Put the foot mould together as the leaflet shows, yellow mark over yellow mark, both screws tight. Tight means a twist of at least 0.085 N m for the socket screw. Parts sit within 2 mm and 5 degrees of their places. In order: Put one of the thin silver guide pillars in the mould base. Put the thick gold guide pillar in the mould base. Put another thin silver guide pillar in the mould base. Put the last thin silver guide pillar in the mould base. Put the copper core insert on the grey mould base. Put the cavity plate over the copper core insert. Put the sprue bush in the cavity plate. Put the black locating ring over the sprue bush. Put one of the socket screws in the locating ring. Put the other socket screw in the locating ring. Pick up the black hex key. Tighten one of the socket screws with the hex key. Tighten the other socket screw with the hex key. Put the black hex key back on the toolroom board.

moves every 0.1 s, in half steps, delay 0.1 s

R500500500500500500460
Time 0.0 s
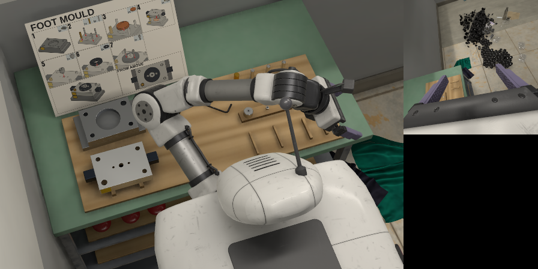C561 R587824439569571516524498403110e475834451

R494504504500496500460
R484510510500490500460
R467524523497478501500
R448538538497464503460
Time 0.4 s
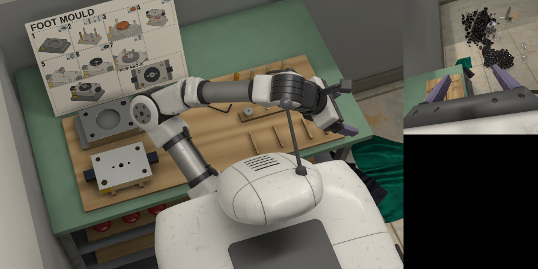C561 R585826440568571518528498404089e473834450

R426552552494450504460
R409562561494440504468
R401568567494434504500e428520424
R396572567494432504500
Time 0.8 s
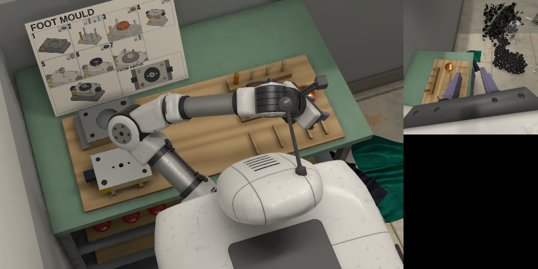C561 R570837451556574538560496420038e460837439

R397572565494432504500
R393572564494432506500
R393570564494432506500
R393572564494430506500
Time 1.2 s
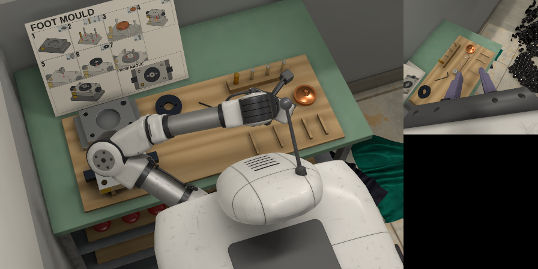C561 R549851464531577556590495456038e448840424

R394572562494430506500e483490456
R394570560494432506500
R402564555496438505500
R414556546496444505500
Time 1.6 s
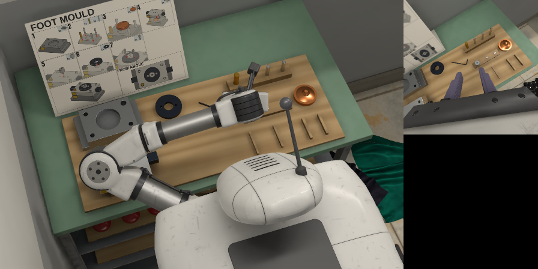C561 R528866477501580559600497502038e444839414

R434542533496458505500
R457528524497472503500
R479514514499484502500
R492506506
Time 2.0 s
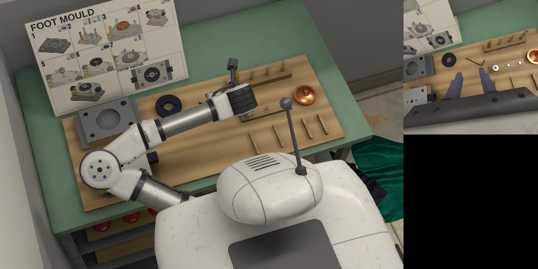C561 R515873483484582555596500528038e444837412

hold
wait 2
B499499500
B491495500
B479490500
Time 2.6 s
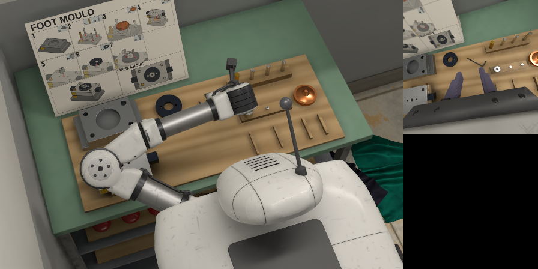C561 R515874484483581555595500530038e444836412

B471486500
B474487500
hold
hold
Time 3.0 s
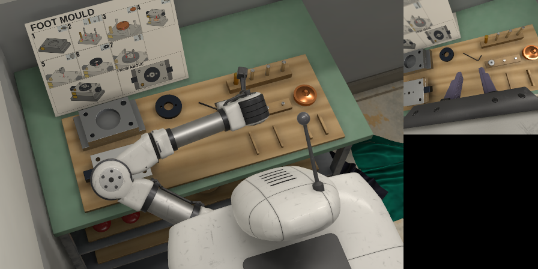C561 R522873476483581556595500530038e451836405

hold
hold
hold
hold
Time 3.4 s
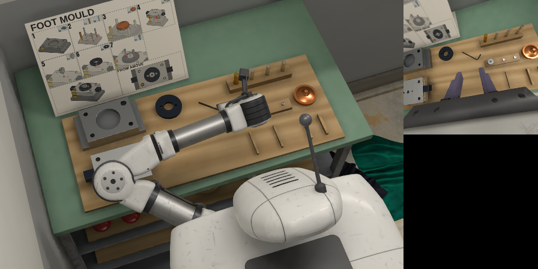C561 R522874476483581555595500530038e452836404

R499502502
R503504509
R509508524502502501500
R518516548506506502500
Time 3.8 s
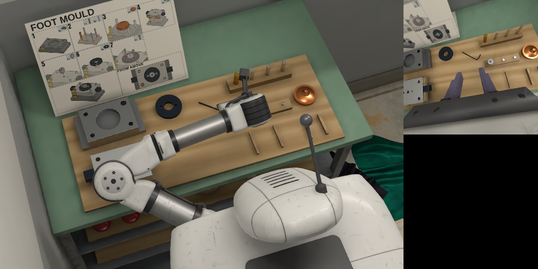C561 R523874476483581555595500530038e452836405

R523526571508508502500
R532534595510510501500
R538540611512510502500
R541542619512512502500
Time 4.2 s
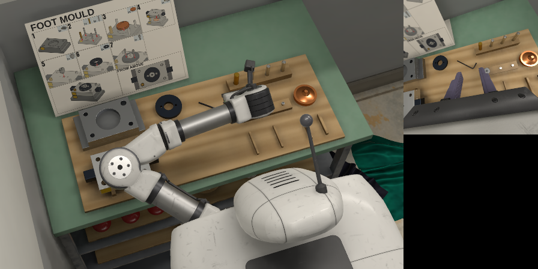C561 R527879489485579560597500525038e455838414

R541542619514512502500
R541542619514512502500
R541544614514512502500
R534548595512510502500
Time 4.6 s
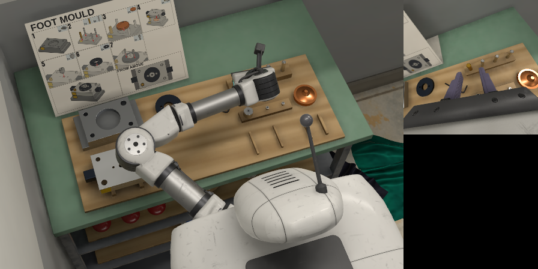C561 R535887513488573567598500518038e464844429

R525554567508508501500
R514546536
R505534512
R499518502
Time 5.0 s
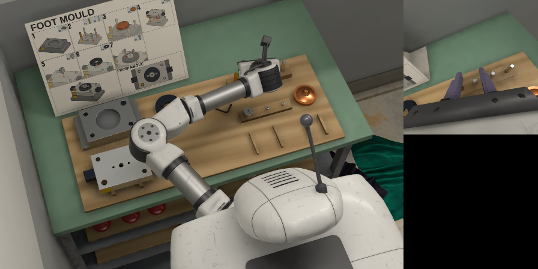C561 R541897528491570571599500512038e470851438

hold
R500502500
hold
hold
hold
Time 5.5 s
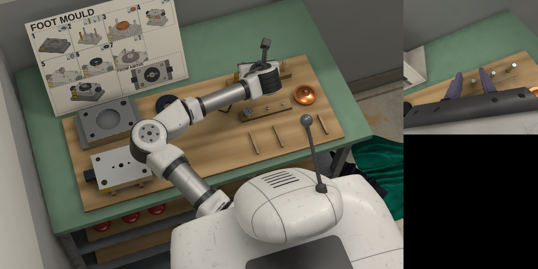C561 R541899528491569572599500512038e470852438

R500508500
R500518500
R503534499502500501500
R503544499
R503540499
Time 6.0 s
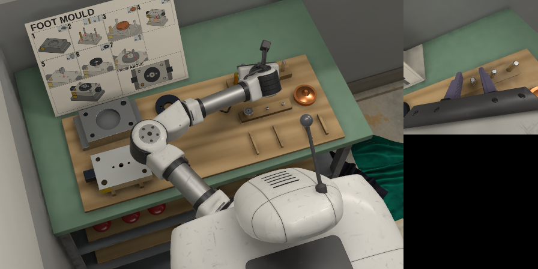C561 R541903528491569572599500512038e470854438

R503528499500502500500
R503514499
hold
hold
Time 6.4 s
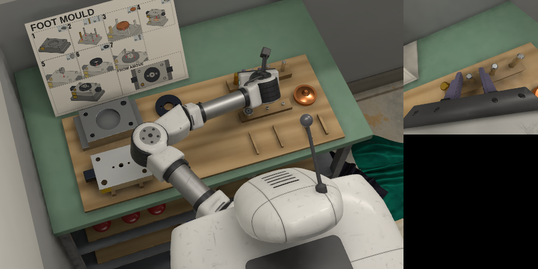C561 R541909527492569572599500511038e470858438

hold
R498498499500500500462
hold
R500500500
hold
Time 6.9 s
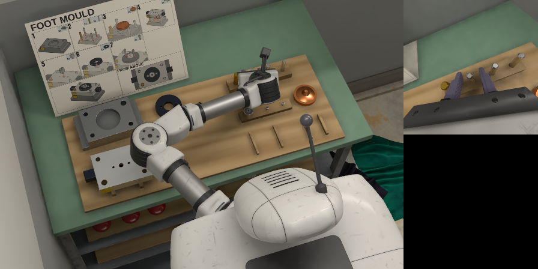C561 R541909527492569572599500511038e469858438

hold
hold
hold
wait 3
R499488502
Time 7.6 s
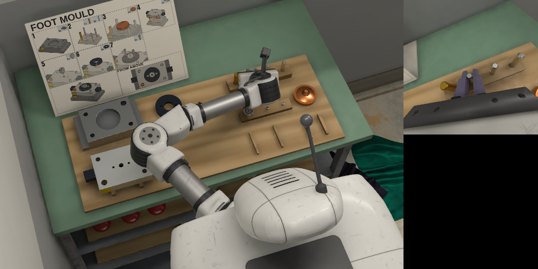C561 R541909527492569572599500511011e469858438

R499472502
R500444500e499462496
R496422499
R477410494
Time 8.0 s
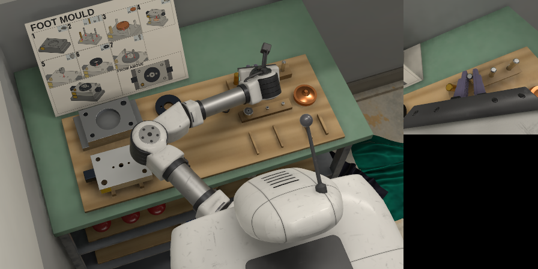C561 R541902527492569572599500511012e469855438

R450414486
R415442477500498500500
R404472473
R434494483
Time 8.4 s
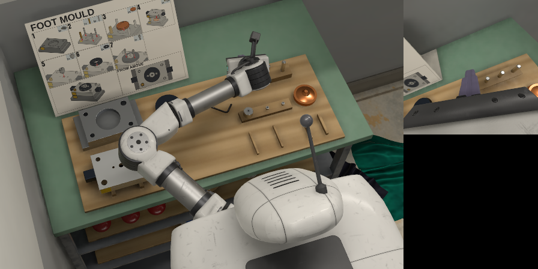C561 R529887524491569572599500512000e464847430

hold
hold
R511504504500500500538
R523508506
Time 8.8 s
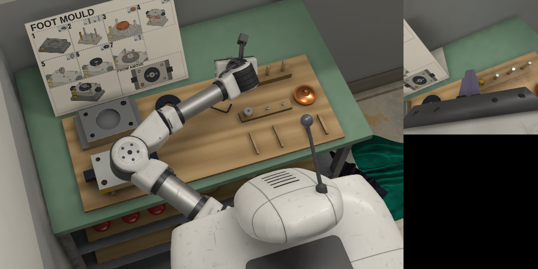C561 R524887523491569572599500512000e459847423

R550516514
R571524521
R577538521
R566548517500502500500
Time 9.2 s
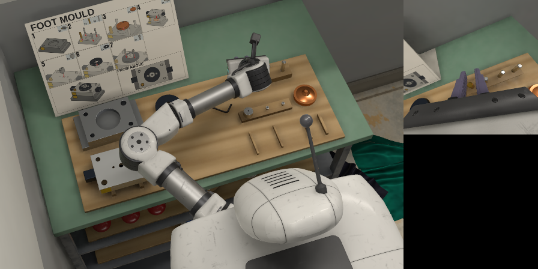C561 R535891526491569572599500512026e464848431

R539546510
R516534503
R502520501
hold
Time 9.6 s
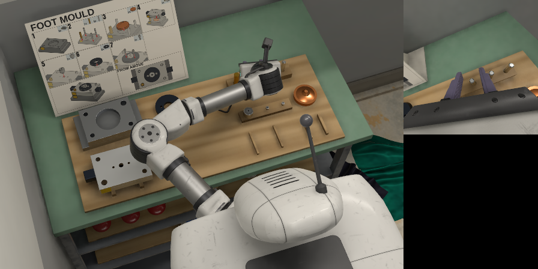C561 R542899527492569572599500511038e470853438

hold
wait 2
R498508499
R498518499
R496534499498500499500
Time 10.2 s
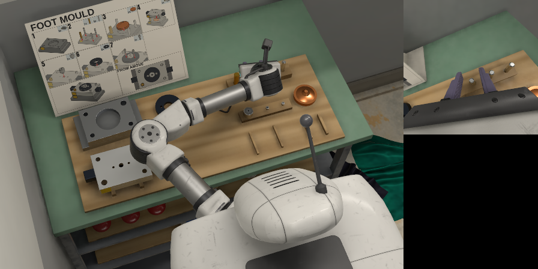C561 R541900528492569572599500511038e470854438

R498544499
R498540499e501516503
R498528499e500508500
R498514499500498500500
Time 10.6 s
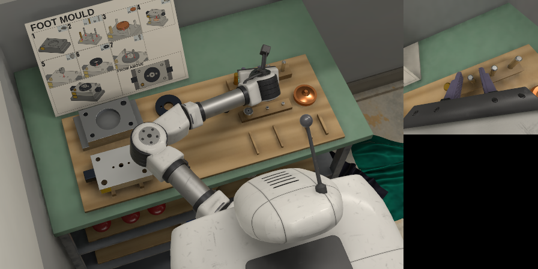C561 R541907527492569572599500511038e469857438

hold
hold
hold
hold
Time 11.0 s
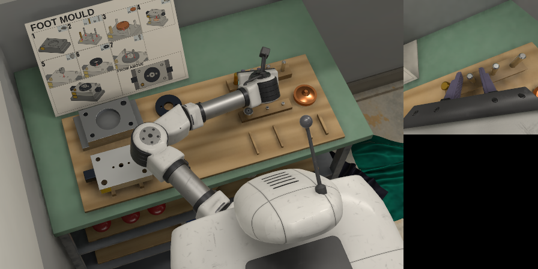C561 R541909527491569572599500512038e469858438

R500500500500500500462
hold
hold
hold
hold
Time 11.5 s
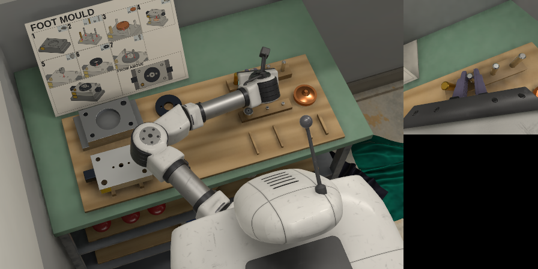C561 R541909527492569572599500512012e469858438

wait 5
R497500501
hold
hold
R498488499
R498472499
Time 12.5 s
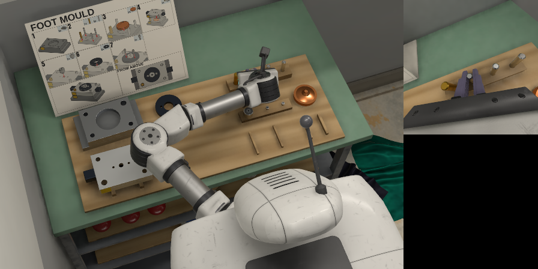C561 R541909527492569571599499512011e469858438

R498444499
R494422500
R475408494
R452412486
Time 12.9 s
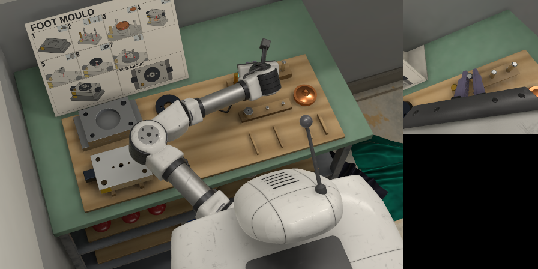C561 R540897527491569572599500512011e469853437

R417440477e450466433
R390470469
R375490466
R373496465
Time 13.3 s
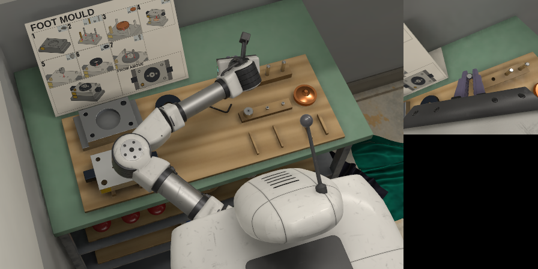C561 R522887522491569572599500512011e460846425

R373496465
R373496463498498499500
R371494464e466504398
R371494464
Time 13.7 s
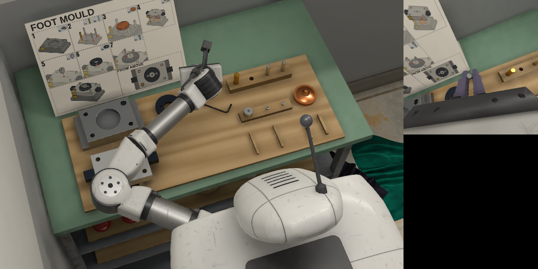C561 R497886515491569571599500513011e449849404

R371494464
R373496463
R371496464500498500500
R373496465
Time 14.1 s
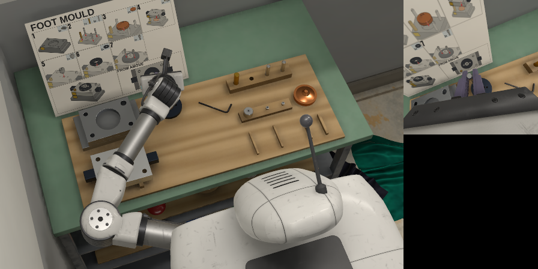C561 R471885508491570571599500513011e444851384

R373494465
R373494465
R371494464
R373496463500498500500
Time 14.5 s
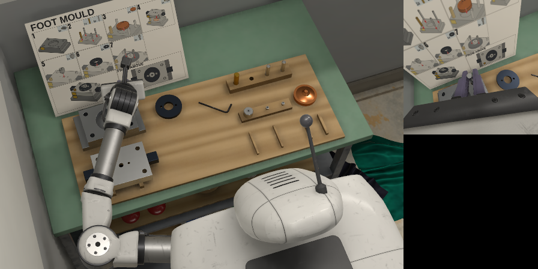C561 R445883501490569571599500514011e443855371

R381506465
R394516470
R426538480
R459556489
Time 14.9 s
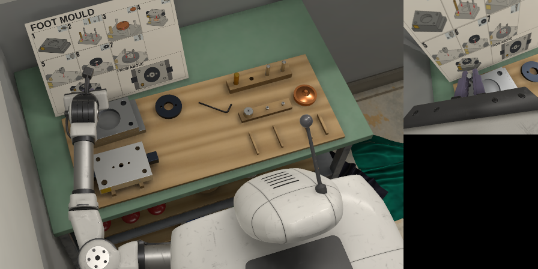C561 R422885494490569571599500515011e443859365

R487556496
R496540499
R500520500
hold
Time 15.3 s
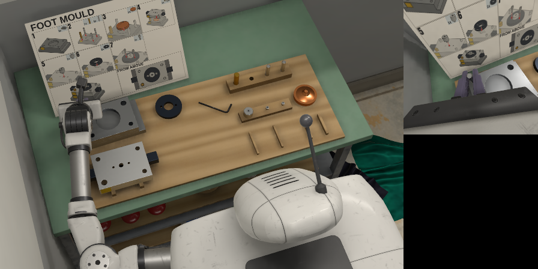C561 R418895493489569571599500515011e443865364

hold
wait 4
R499504502
R499510504501500498500
R499516504
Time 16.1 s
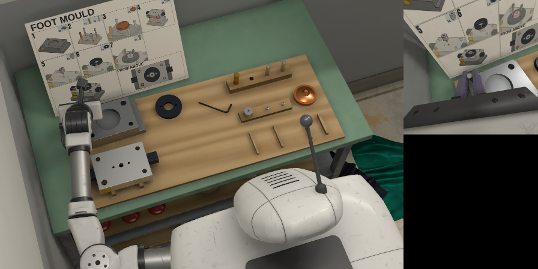C561 R418896494489569571599500515011e443866364

R501518503
R502522501
R500528500
R500528500
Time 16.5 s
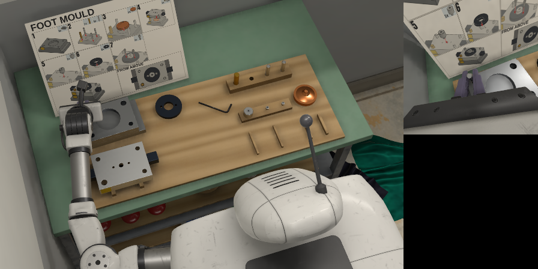C561 R418899494490569571599499515011e443868364

R500522500
hold
R501504498
hold
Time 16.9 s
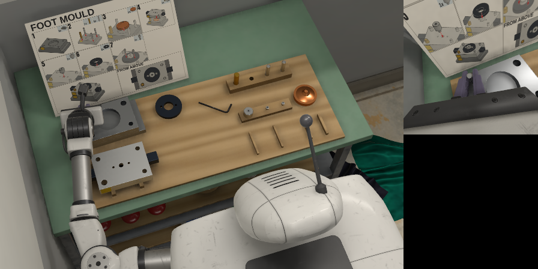C561 R418904494490569571599499515011e443870364

hold
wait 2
R500500500500502500519
hold
hold
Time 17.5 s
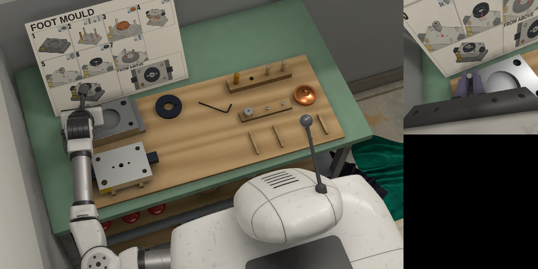C561 R418904494490569571599499514011e443870364

R500498500
hold
hold
hold
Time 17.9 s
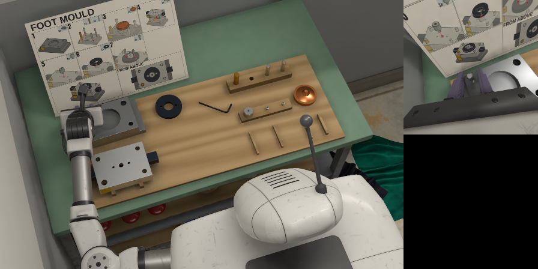C561 R418904494490569572599499514030e443870364

hold
R500488500500500500508
R502472501
R506446502
R517430506
R554436515
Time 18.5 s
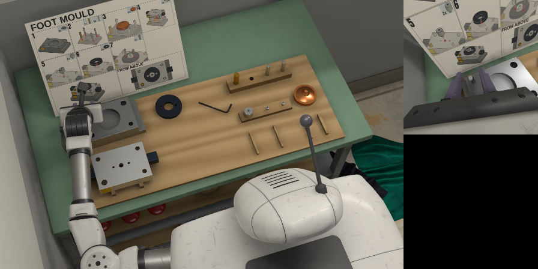C561 R419898494490569572599499514038e443867364

R593460524500502500500
R618484530498504499500
R626496533498504499500
R629502536500504500500
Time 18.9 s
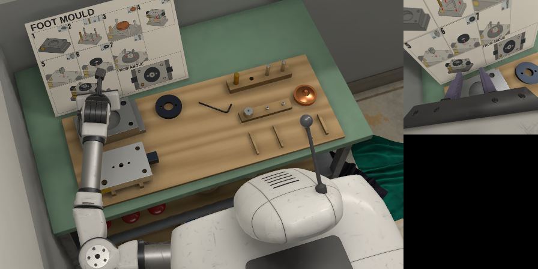C561 R434889498491569571599499513038e443860367

R631504536500504500500
R630504534500506500500
R630504534
R630504534500504500500
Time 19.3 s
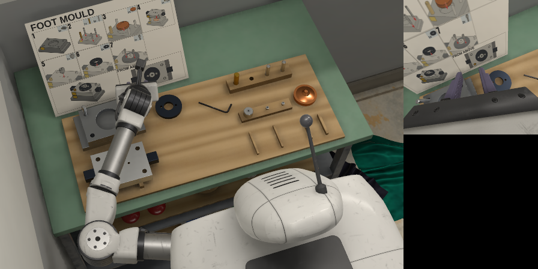C561 R461890505493570571600499510038e443857376

R631504536500504500500
R629502536500504500500e515488589
R628502533500504500500e522484593
R630502534500506500500
